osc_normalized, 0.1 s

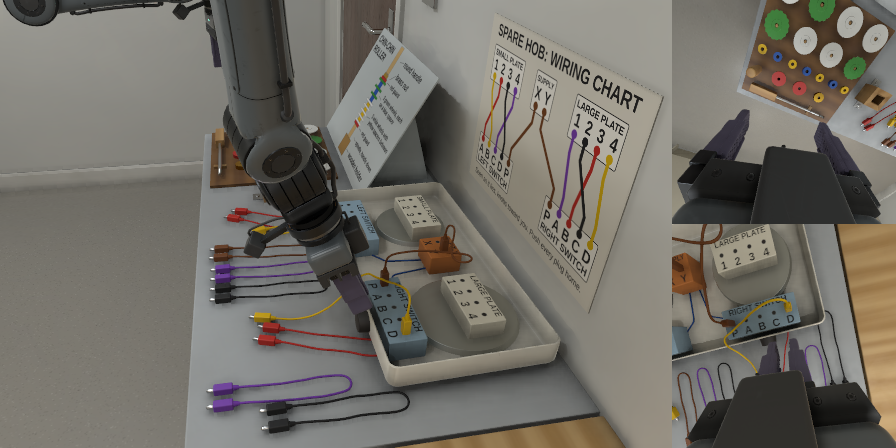R 199 -508 112, 39 -11 -91, -28 -96 -1, 17. L 214 238 215, 0 0 -100, 0 -100 0, 94. Base. Camera -61 -1012 589, 35 77 -54, 91 -40 1

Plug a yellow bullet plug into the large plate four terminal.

[-0.056, 0.080, 0.014, 0.057, 0.169, -0.036, 0.64, 0.000, 0.000, 0.000, 0.000, 0.000, 0.000, -1.00, 0.000, 0.000, 0.000]
